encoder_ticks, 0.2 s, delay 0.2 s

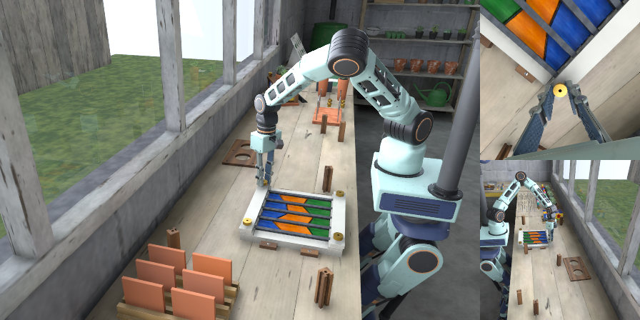R joints -49 48 -61 116 55 52 168, 465 13 70, 0 0 -100, 53 85 0, 27. Torso joints 384. Base. Camera 243 1169 708, 24 -87 -43, -96 -27 1
1491,2590,1353,3366,2678,2640,3965,27,384,0,0,2048

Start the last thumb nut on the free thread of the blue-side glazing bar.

1537,2544,1424,3367,2621,2597,3668,37,384,0,0,2048
